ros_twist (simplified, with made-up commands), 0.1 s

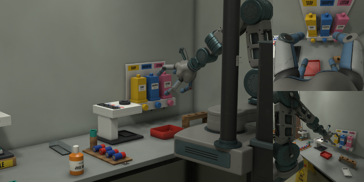R 493 -185 245, 84 -9 -53, -45 -66 -60, 119, tips 0 -69 158, 70 0 157, 0 69 158, -69 0 158. Base. Camera -803 1274 528, 71 -68 -16, -69 -72 -1

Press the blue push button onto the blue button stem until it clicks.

finished: true
